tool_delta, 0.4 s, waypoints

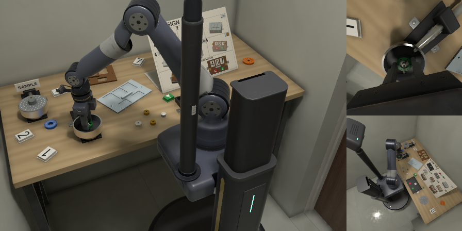R -331 935 1064, 0 100 0, 6 0 100, 38. Base. Camera 994, 0 64 76, 100 0 0

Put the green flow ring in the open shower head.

R500500516500500501490 B501500500
